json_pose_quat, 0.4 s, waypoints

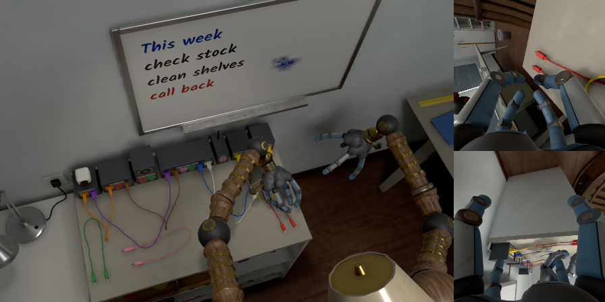R 744 -405 94, 9 49 -86, -59 73 36, 195, tips 0 -110 179, 109 0 179, 0 109 179, -109 0 179. L 599 -141 81, -73 -30 -62, 14 82 -56, 34, tips 0 27 179, 27 0 179, 0 -27 179, -28 0 178. Base. Camera 67 357 1755, 44 -17 -88, -29 -96 4
{"right": {"position": [0.744, -0.405, 0.094], "rotation": [0.120, -0.289, 0.921, 0.230], "gripper": 0.195, "thumb": [0.000, -0.110, 0.179], "index": [0.109, 0.000, 0.179], "middle": [0.000, 0.109, 0.179], "ring": [-0.109, 0.000, 0.179]}, "left": {"position": [0.599, -0.141, 0.081], "rotation": [0.363, -0.180, -0.881, 0.244], "gripper": 0.034, "thumb": [0.000, 0.027, 0.179], "index": [0.027, 0.000, 0.179], "middle": [0.000, -0.027, 0.179], "ring": [-0.028, 0.000, 0.178]}, "base": [0.000, 0.000, 0.000]}

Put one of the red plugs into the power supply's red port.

{"left": {"position": [0.555, -0.147, 0.043], "rotation": [0.380, -0.237, -0.868, 0.216], "gripper": 0.035, "index": [0.026, 0.000, 0.179], "ring": [-0.027, -0.001, 0.178]}}
